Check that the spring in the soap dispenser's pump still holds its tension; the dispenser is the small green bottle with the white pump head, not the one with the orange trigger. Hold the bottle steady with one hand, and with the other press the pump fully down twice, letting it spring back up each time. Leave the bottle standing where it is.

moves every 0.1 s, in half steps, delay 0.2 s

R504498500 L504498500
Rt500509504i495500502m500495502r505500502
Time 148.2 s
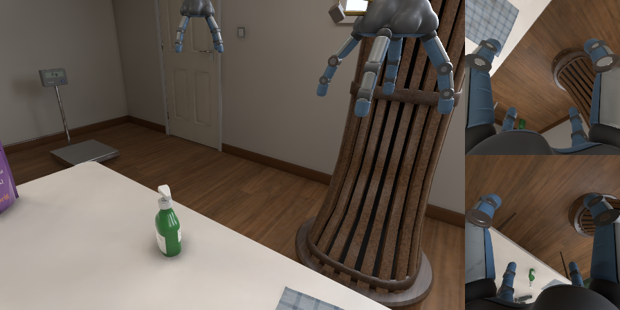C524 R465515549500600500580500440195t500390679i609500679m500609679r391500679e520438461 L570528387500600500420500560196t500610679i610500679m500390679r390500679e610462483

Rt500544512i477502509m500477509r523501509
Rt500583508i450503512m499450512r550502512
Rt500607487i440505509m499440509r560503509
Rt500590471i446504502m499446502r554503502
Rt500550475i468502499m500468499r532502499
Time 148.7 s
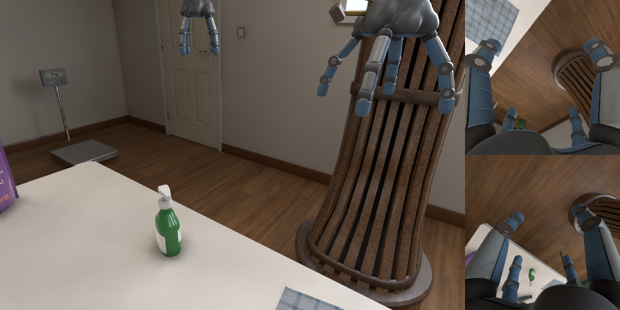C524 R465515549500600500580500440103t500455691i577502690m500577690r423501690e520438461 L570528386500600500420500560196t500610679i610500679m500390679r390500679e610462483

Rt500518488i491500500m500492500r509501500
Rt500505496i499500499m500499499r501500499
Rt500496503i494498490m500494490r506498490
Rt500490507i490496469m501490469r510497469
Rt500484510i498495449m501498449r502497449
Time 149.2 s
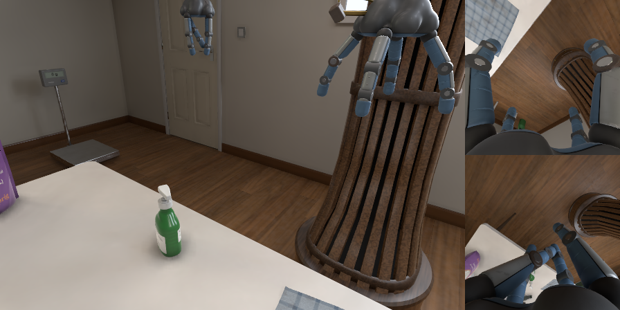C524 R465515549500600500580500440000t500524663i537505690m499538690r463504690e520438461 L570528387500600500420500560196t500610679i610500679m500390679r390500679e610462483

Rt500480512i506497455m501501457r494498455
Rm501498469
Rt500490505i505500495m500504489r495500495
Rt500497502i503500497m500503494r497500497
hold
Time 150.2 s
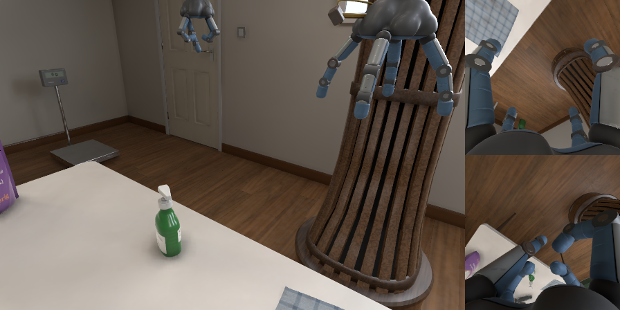C524 R465517549500600500580500440014t500500679i534500632m500534632r466500632e520439461 L570529387500600500420500560196t500610679i610500679m500390679r390500679e610463483

R503536499e499538502 L502538501e498536496
R504544500e499542502 L504546500e498540496
R503546502e499544502 L504548500e499542495
R502544501e499542502 L502544501e499542495
R502540501e499542502 L502540501e498540496
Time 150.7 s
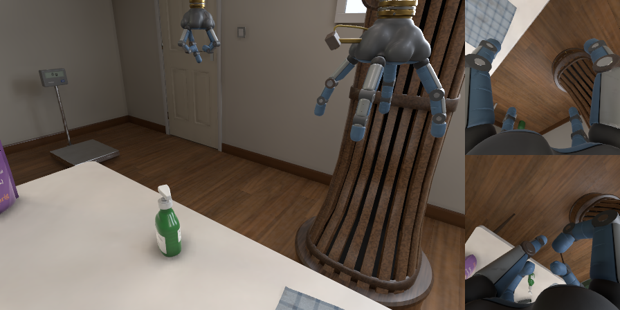C524 R465529549500600500580500440014t500500679i534500632m500534632r466500632e520451461 L570542387500600500420500560196t500610679i610500679m500390679r390500679e610474483

R504538500e500542500 L504538500e498538496
R504538500e500540500 L504540500e498538496
R504536500e500538500 L504536500e498538496
R502534501e497538501 L503534499e496536495
R502536501e499538502 L502538501e496538495
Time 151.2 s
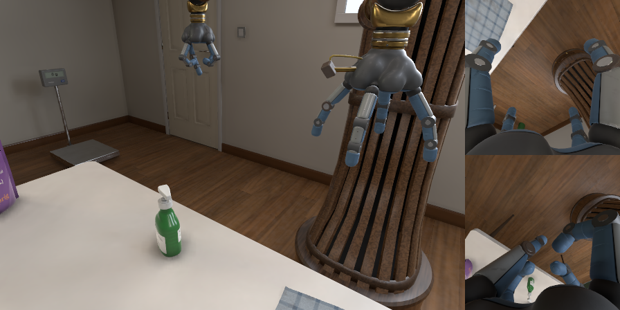C524 R465540549500600500580500440014t500500679i534500632m500534632r466500632e520460461 L570552387500600500420500560196t500610679i610500679m500390679r390500679e610484483

R503536499e500540500 L503538502e498538496
R504534500e500540500 L504536500e497538498
R503538502e499540502 L503538499e496538495
R502538501e499540502 L503540499e496538495
R503536499e500540500 L502538501e498538496
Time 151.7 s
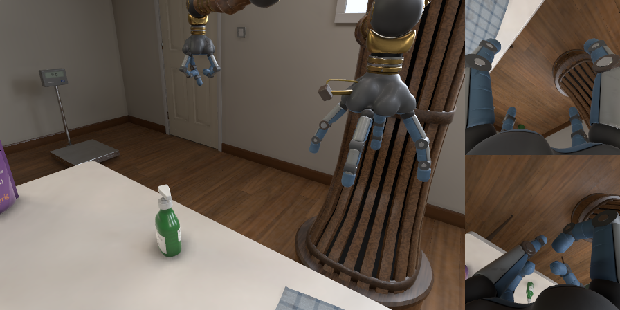C524 R465550549500600500580500440014t500500679i534500632m500534632r466500632e520471461 L570563387500600500420500560196t500610679i610500679m500390679r390500679e610495483

R503538499e500540500 L503538502e498538496
R504538500e499538502 L503538502e498538496
R503536502e499538502 L503536499e498538496
R502536501e499540502 L503538499e498538496
R503536499e500540500 L504536500e497538498
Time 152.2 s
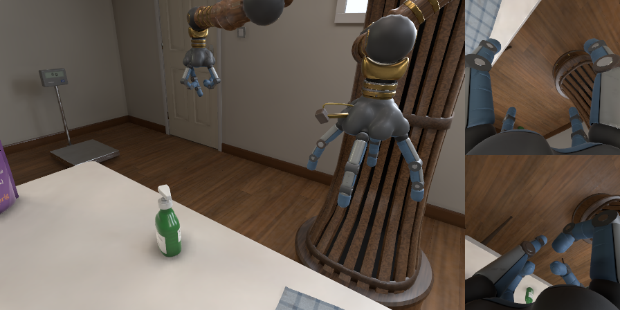C524 R465561549500600500580500440014t500500679i534500632m500534632r466500632e520482461 L570574387500600500420500560196t500610679i610500679m500390679r390500679e610506483

R503536499e500540500 L502536501e497538498
R503536499e499540502 L502538501e498538496
R503536502e499538502 L503538499e498538496
R503536502e497538501 L503536499e498538496
R503538499e499540502 L502540501e498538496
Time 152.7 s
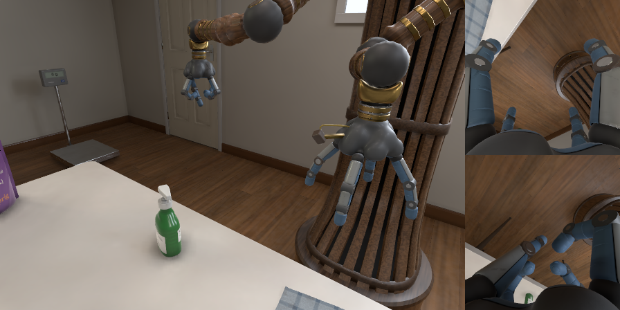C524 R465572548500600500580500440014t500500679i534500632m500534632r466500632e520493461 L570585387500600500420500560196t500610679i610500679m500390679r390500679e610517483

R503538499e500540500 L503540502e497538498
R502536501e500540500 L503538502e497538498
R503538502e499540502 L503538499e498540496
R504536500e500540500 L503536499e498538496
R503530499e498538499 L503530499e495536497
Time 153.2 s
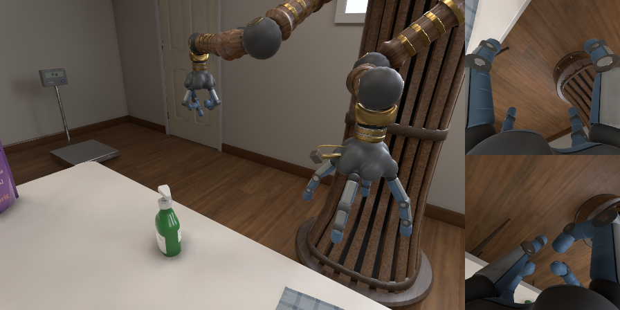C524 R465583549500600500580500440014t500500679i534500632m500534632r466500632e520504461 L570596387500600500420500560196t500610679i610500679m500390679r390500679e610528483

R502522501e498532499 L502522501e494532499
R502514501e497520501 L502514501e497520498
Re499508502 L502506501
hold
R504500500
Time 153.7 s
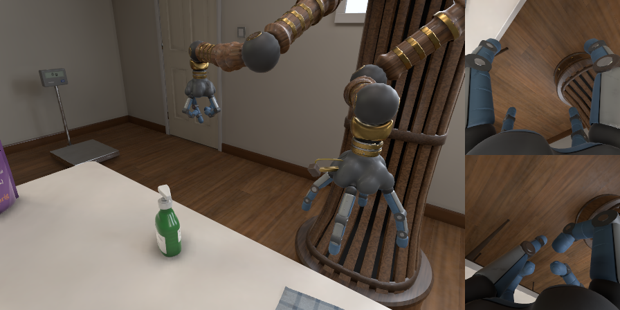C524 R465590549500600500580500440014t500500679i534500632m500534632r466500632e520513461 L570603387500600500420500560196t500610679i610500679m500390679r390500679e610537483

hold
hold
R494490475499496502500 L496498495493504503500t500499500i499500500m500501500r501500500
R486480447500492504500 L488496488487510506500t500493500i493500500m500507500r507500500
R481472423499488506500 L480492483482516510500t500488500i488500500m500512500r512500500
R480466410499484506500 L475490480478518513500t500489500i489500500m500511500r511500500
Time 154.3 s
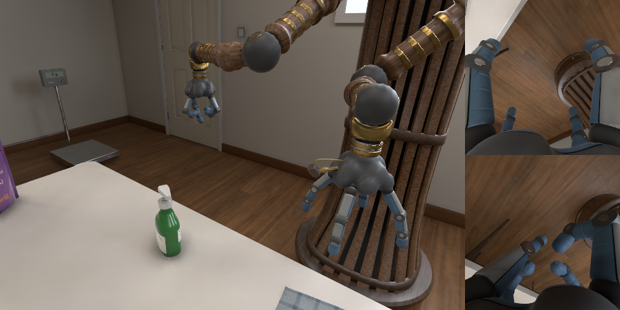C524 R464590547500600500581500441014t500500679i534500632m500534632r466500632e520512459 L569603386500600498421501561196t500609679i610500679m500390679r390500679e610537483

R481464404499484506500 L468488483476518513500t500492500i489500500m500511500r511500500
R484464404499486506500e548482452 L467488489476518513500t500495500i489500500m500511500r511500500
R487464403498486508500 L465490495477520512500t500495500i489500500m500511500r511500500
R490464400498484508500 L462488500477520512500t500494500i489500500m500511500r511500500
R493464400499484506500 L461488502476518513500t500493500i489500500m500511500r511500500
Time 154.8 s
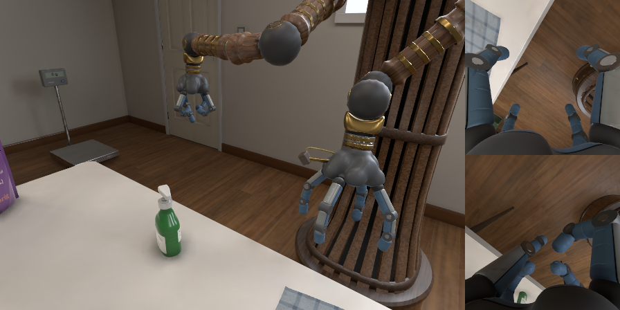C524 R458581522494600499588505452014t500500679i534500632m500534632r466500632e532506446 L560600381488597479431507572167t500594679i592500679m500408679r408500679e618543487

R493464400497486505500 L460490504476518513500t500492500i496500500m500504500r504500500
R495466401496486507500 L461490507476520513500t500492500i496500500m500504500r504500500
R498468400499486506500 L460488508476520513500t500491500i496500500m500504500r504500500
R499470398499486506500e552486473 L459488510477518514500t500501500i494500500m500506500r506500500
R499470398497488505500e550488476 L459490513477518514500t500492500i480500499m500520499r520500499
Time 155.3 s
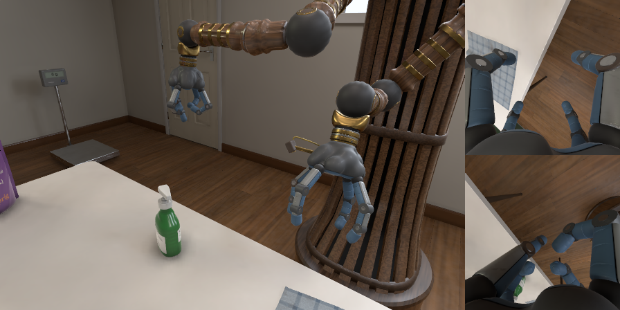C524 R455571494488599495593510465014t500500679i534500632m500534632r466500632e547499434 L548597381472588462445518581143t500583679i580500679m500420679r420500679e630550491

R501472398497488505500 L458490515476520513500t500498500i499500500m500500499r501500500
R503472399499488506500 L457490516476520513500t500496500i499500500m500501500r501500500
R506474398499488506500 L457490516477520512500i509500500m500491500r491500500
R506476398497486505500 L457492516478520513500
R507478396497486505500 L455492517477520514500
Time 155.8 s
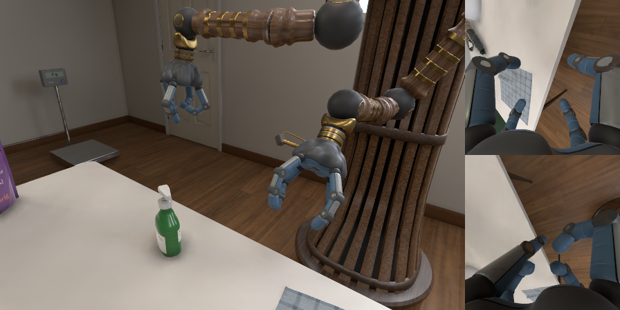C524 R454564465483598493596514476014t500500679i534500632m500534632r466500632e561495427 L535594384454574450457531585128t500576679i571500679m500429679r429500679e642557490

R508478397499488506500 L452490518476520513500i502500500m500498500r498500500
R511482397499490506500 L454492519476518513500
R510484396497490505500 L451490519477520514500
R510486396497488505500 L449492518477520514500
R512488395499488506500e525500497 L447492517476520513500
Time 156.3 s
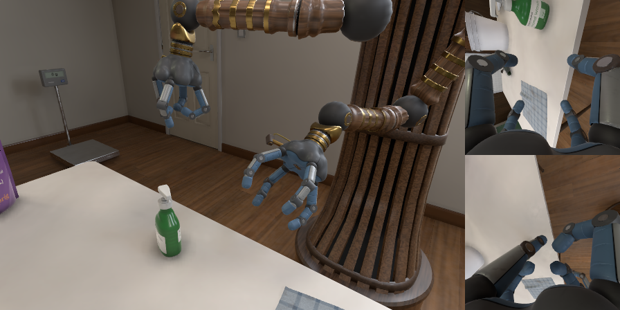C524 R456558436480597490597519488014t500500679i534500632m500534632r466500632e573490423 L521591388438556445468546583132t500576679i575500679m500424679r425500679e651562485

R515490394499490506500e523502497 L445492518476520513500
R516492397497490505500 L442494514477520512500
R516496397497490505500 L439494512477520512500
R516500400497490505500 L437494511478518513500
R517500410497492505500 L438496506485514510500
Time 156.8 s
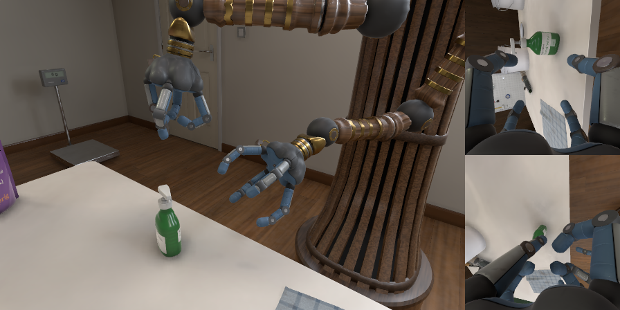C524 R459556407477596486597523497014t500500679i534500632m500534632r466500632e580488421 L504588393422536448477561576132t500576679i576500679m500424679r424500679e651564479

R515500425498492503500 L441496501491508506500
R513502445498494503500 L454496498
R508502463 L467496496
R507500481 L483496497
hold
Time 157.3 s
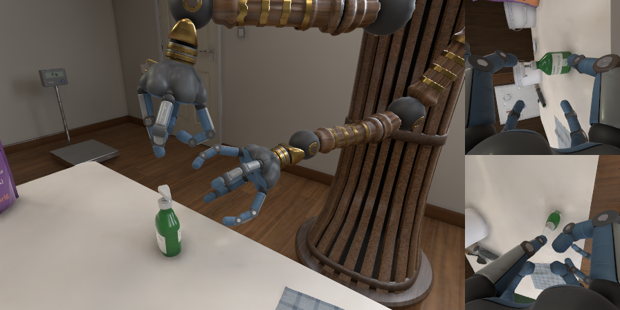C524 R462557383475595484596526504014t500500679i534500632m500534632r466500632e582487421 L487587394415524452480569570132t500576679i576500679m500424679r424500679e640560475

hold
hold
hold
hold
R503496502 L503498502
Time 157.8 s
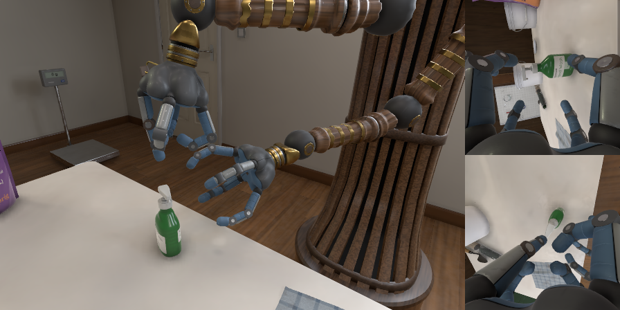C524 R463557381474595483596527504014t500500679i534500632m500534632r466500632e582487421 L485587394415524453480568570132t500576679i576500679m500424679r424500679e638559474

hold
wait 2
R502502501500498500500 L489506495
R502506501 L473514486
R502512501 L462522477
R502516501 L455530475
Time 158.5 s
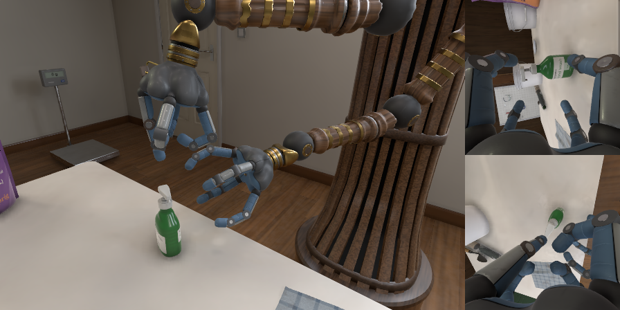C524 R463557381475595483596527505014t500500679i534500632m500534632r466500632e582487421 L483588393415524453480568570132t500576679i576500679m500424679r424500679e636558474

R502516501 L452532471
R503514499 L454528472
R503510499 L459522475
R503508499 L464516478
R502506501 L472510485
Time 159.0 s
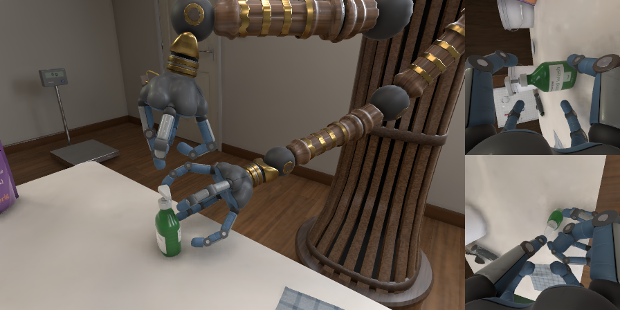C524 R463562381475595483596527505014t500500679i534500632m500534632r466500632e582489421 L470597385415524452480568570132t500576679i576500679m500424679r424500679e620550465

R503504502 L481504489
R503502502 L491500495
hold
hold
hold
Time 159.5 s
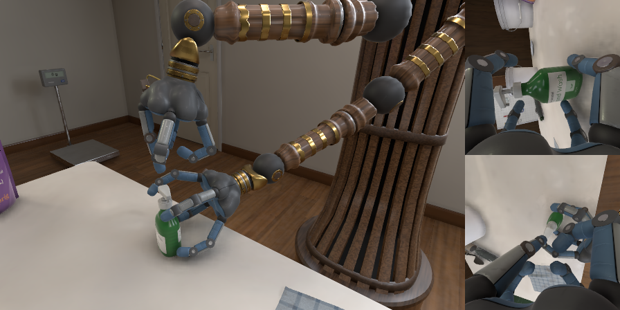C524 R462564381475595483596527505014t500500679i534500632m500534632r466500632e581491422 L463599382415524453480568570132t500576679i576500679m500424679r424500679e610542457

L504498500498500499500
hold
Lt500496499i495500500m500505500r505500500
hold
Lt500495500i495500500m500505500r505500500
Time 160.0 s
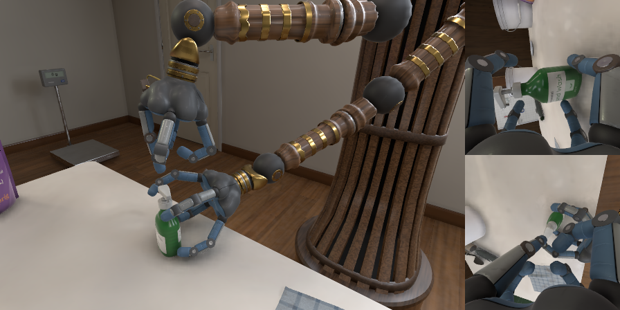C524 R462564381475595483596527505014t500500679i534500632m500534632r466500632e581491422 L463599382415524452480569570132t500576679i576500679m500424679r425500679e610542457

Lt500495500i495500500m500505500r505500500
Lt500495500i495500500m500505500r505500500
Lt500495500i495500500m500505500r505500500
Lt500495500i495500500m500505500r505500500
Lt500495500i495500500m500505500r505500500
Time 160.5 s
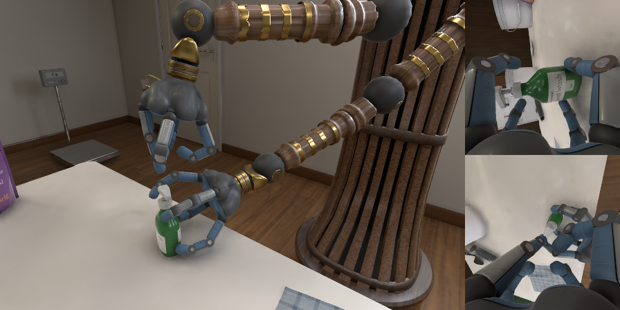C524 R462564381475595483596527505014t500500679i534500632m500534632r466500632e581491422 L463599382415524452480569570116t500568679i568500679m500432679r432500679e610542457

Lt500500501i495500500m500505500r501500500
Lt500501500i495500500m500505500
Li495500500m500505500r499500500
Li495500500m500505500
Li495500500m500505500
Li495500500m500505500
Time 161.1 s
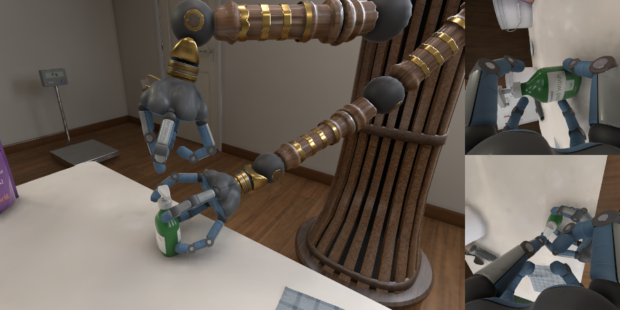C524 R462564381475595483596527505014t500500679i534500632m500534632r466500632e581491422 L463599382415524452480569570106t500566679i559500679m500441679r434500679e610542457

Li495500500m500505500
Li495500500m500505500
Li495500500m500505500
Li495500500m500505500
Li495500500m500505500
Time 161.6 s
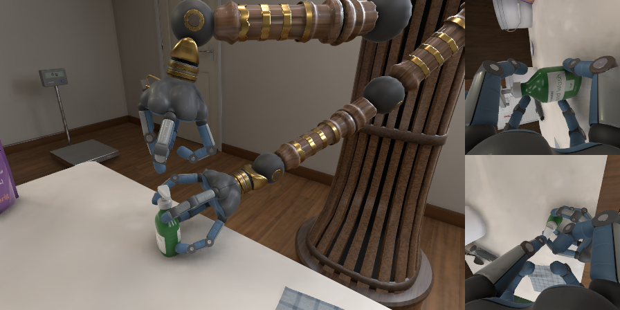C524 R462564381475595483596527505014t500500679i534500632m500534632r466500632e581491422 L463599382415524452480569570098t500566679i552500679m500448679r434500679e610542457

Li495500500m500505500
Li495500500m500505500
Li495500500m500505500
Li495500500m500505500
Li495500500m500505500
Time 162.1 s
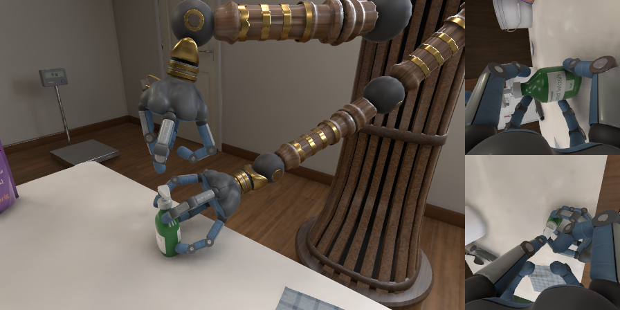C524 R462564381475595483596527505014t500500679i534500632m500534632r466500632e581491422 L463599382415524452480569570090t500566679i544500679m500456679r434500679e610542457

Li495500500m500505500
Li495500500m500505500
Li495500500m500501500
Lt500498500i497500499m500503499r503500500
Lt500494499i493500497m500508497r508500499
Lt500491499i488500495m500513495r514500498
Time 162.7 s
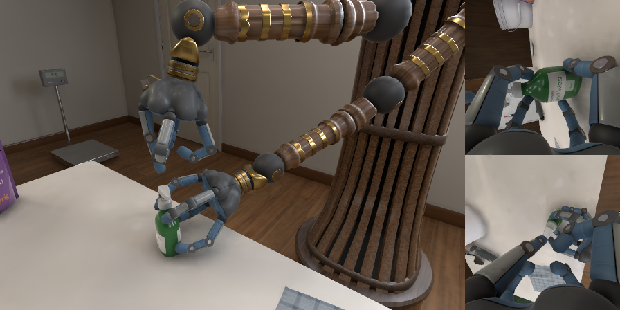C524 R462564381475595483596527505014t500500679i534500632m500534632r466500632e581491422 L463599382415524452480569570085t500566679i537500680m500461679r434500679e610542457

Lt500491498i487500494m500514494r514501497
hold
Lm501513495r510502499
Li488499495
hold
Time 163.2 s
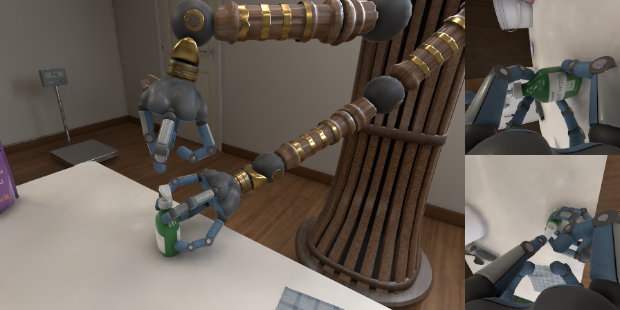C524 R462564381475595483596527505014t500500679i534500632m500534632r466500632e581491422 L463599382415524452480569570080t500563678i536501678m499463678r438498678e610542457

R503510499 Lr510503498
R504530500
R506542501
R504540500
R502532501 Li489498496m502513495
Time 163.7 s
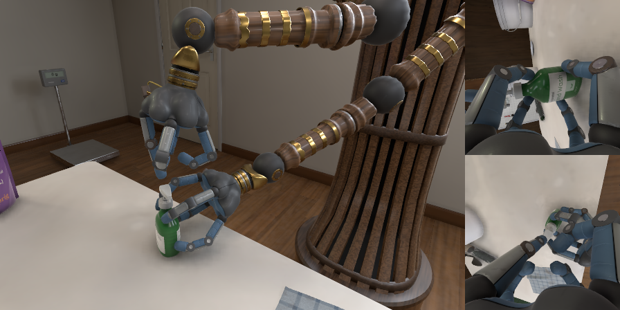C524 R463569381475595483596526505014t500500679i534500632m500534632r466500632e581492422 L463599382415524452480569570080t500562678i535501678m499463678r438498679e610542457

R502528501
R504528500t500499500
R503530502
R503528502t500499500
Li489497496m503513495r510504498
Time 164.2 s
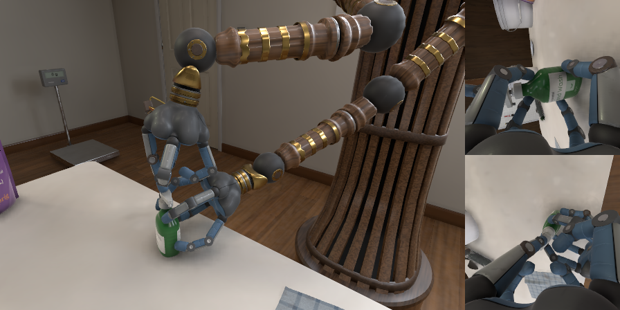C524 R463576381474595483596527505014t500501678i534500632m500534632r466500632e580496424 L463599382415524452480569570080t500562678i535500678m499463678r438498678e610541457

R506526501 L502500501
hold
hold
R505506503t500497502e493508503
R505488503
R503474502
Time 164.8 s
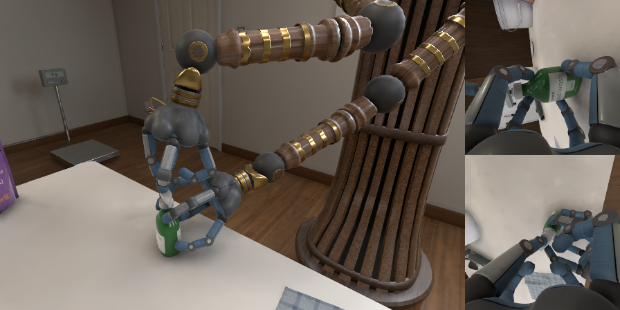C524 R463576381473595483596528505013t500501678i534500632m500534632r466500632e580497424 L463599382415524452480569570080t500562678i535500678m499463678r439498678e610541457

R503472502 Lt500493499i488496496m503513495r509505499
R503480502
Rt500501500
Rt500501499
hold
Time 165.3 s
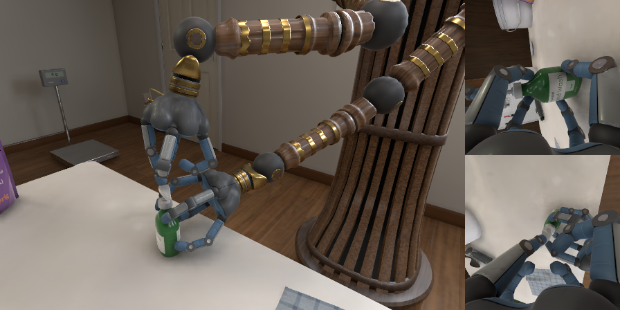C524 R463571381475595483596527505016t500498680i534500632m500534632r466500632e581495423 L463599382415524452481569570080t500562678i536500678m500463678r439498678e610542458

R503498499
R503508499 Li488496495r509506498
R502518501
R502524501
R503526499t500501500
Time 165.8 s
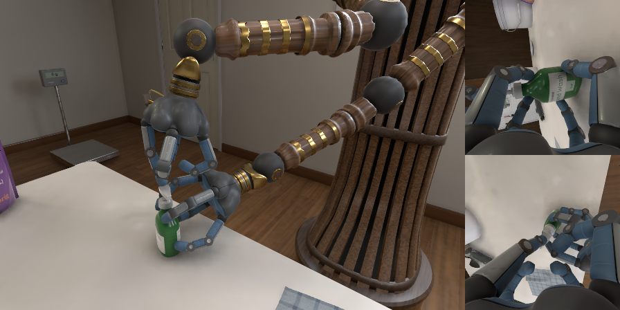C524 R463572381475595483596527505015t500500678i534500632m500534632r466500632e581495423 L463599382415524452481569570080t500562678i536500678m500463678r439498678e610542458

R503530502
R503532502
R503526502t500498501
hold
Rt500496502
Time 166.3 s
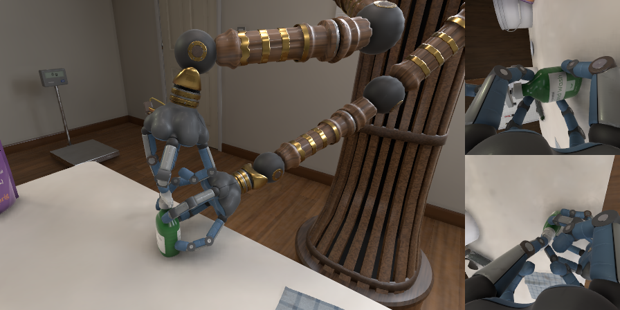C524 R462576381473595482596528505011t500503677i534500632m500534632r466500632e580497424 L464599382415524452480569569080t500562678i535500678m499463678r438499678e610542457

Rt500496503
R506522501t500495503
R506506501
R505488503 Li488495495m505513494
R503472502
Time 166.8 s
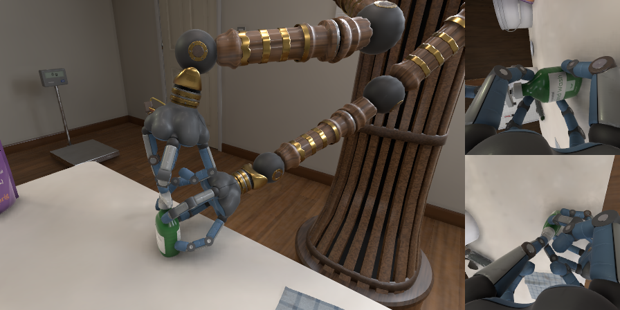C524 R463576381474595483596528505013t500501679i534500632m500534632r466500632e580497424 L463599382415524452481569570080t500562678i535500678m499463678r439499678e610541457

R503464502t500497501 Li489495496r508507499
R502456501t500498501
R503452502t500502499 Lt500495499i491496497m503510496r506504499
R507450504 Lt500498500i497499499m501503499r502502500
R511450505 Lt500501500i501500500m500499500r499500500
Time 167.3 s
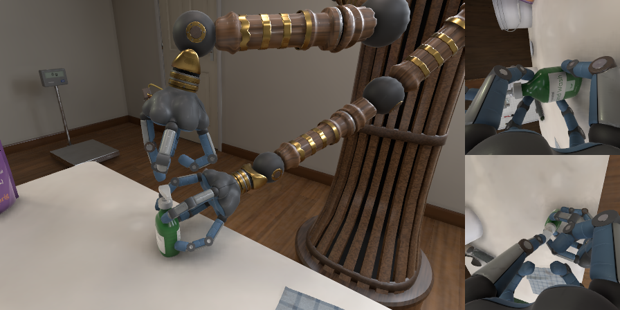C524 R463567381474595483596527505017t500497680i534500632m500534632r466500632e581493422 L463599382415524453481569570080t500562678i536500678m500463678r439499678e610542458

R512450507 L504498500t500502500i501500500m500499500
R515452509 Lt500502500i502500500m500499500r498501500
R521456512 Lt500503500i502500500m500498500r497501500
R524462515e517494499 L506496501t500506500i507500499m500493499r494501500
R526468516 Lt500511501i518500500m500481500r489502501
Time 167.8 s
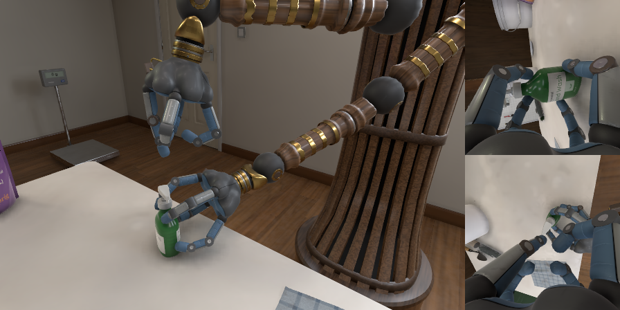C524 R466554383474595482596527505015t500499679i534500632m500534632r466500632e585487420 L463599382415524453481569570085t500564678i538500679m500460679r437498678e610542458

R526474516 Lt500515500i528500500m500472500r485502500
R526478516 L506496501t500514500i531500500m500471500r486501500
R523482516 L511494505t500507500r492500500
R522486514 L521492512t500501500i511500500r498500500
R521488512 L531486519t500497500r502500500
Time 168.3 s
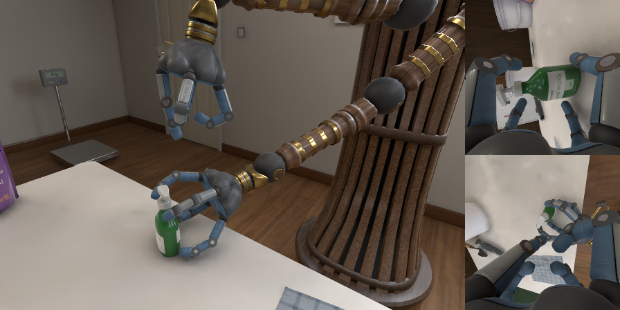C524 R472547387474595482596527505015t500499679i534500632m500534632r466500632e592484420 L464599382415524452480569570133t500582679i569500679m500430679r420500679e611542458

R519490511 L545482523t500496500r504500500
R516492508 L553474528t500496500r504500500
R512496507 L560468532t500496500r503500500
R509496505 L565462535
R507498504 L562460533
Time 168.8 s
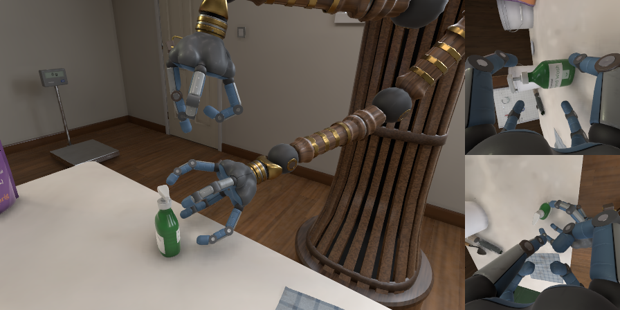C524 R476544390474595483596527505015t500499679i534500632m500534632r466500632e597484420 L475594388415525453481569570135t500578679i576500679m500424678r422500679e623552467

R507498504 L553458528
L541466520
L529476513
L515488507
L505494503
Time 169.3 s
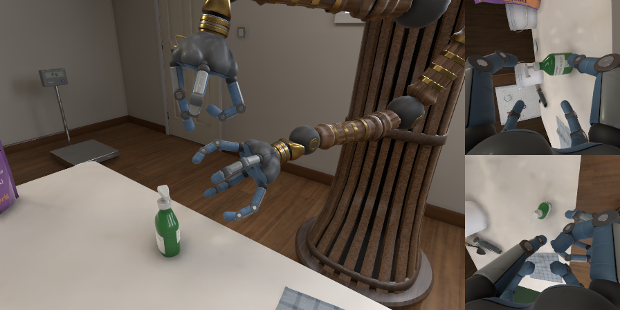C524 R477544391475595483596527505015t500499679i534500632m500534632r466500632e598484420 L489584396415524453481569570133t500576679i576500679m500424678r423500679e641560476

hold
hold
hold
R503498499
hold
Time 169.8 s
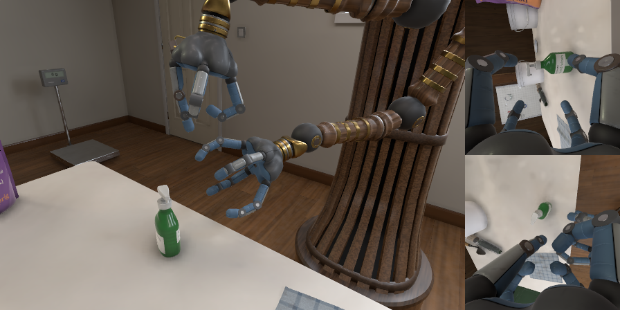C524 R477544391475595483596527505015t500499679i534500632m500534632r466500632e598484420 L490583396415524452481569570133t500576679i576500679m500424678r423500679e643561477

hold
hold
hold
hold
hold
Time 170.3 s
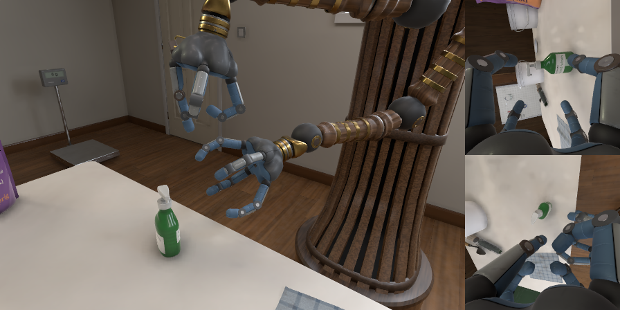C524 R477544390475595483596527505015t500499679i534500632m500534632r466500632e598484420 L490583396415524452480569570133t500576679i576500679m500424678r423500679e643561477

done
